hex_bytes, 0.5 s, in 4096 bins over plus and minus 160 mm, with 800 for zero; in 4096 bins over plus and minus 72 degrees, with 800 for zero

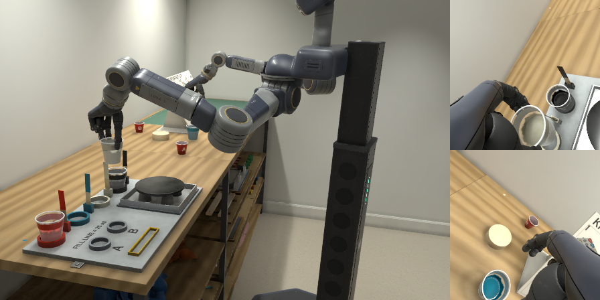R -134 365 1928, 0 100 0, -98 0 22, 84, tips 15 -3 124, 24 96 126, 7 96 125, -10 40 66, -21 39 60. L -311 337 1153, 0 100 1, 65 0 -76, 50, tips 14 -10 124, 23 -76 125, 6 -75 125, -10 -43 56, -22 -42 51. Base. Camera 538, 1 29 96, 100 -4 0

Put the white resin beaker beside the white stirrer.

8048027FF8008008001F380080080080080080080080080080080080080080080061E76FC97800800800A1780C7F880B8067F4808800800800800800800800800800800800800
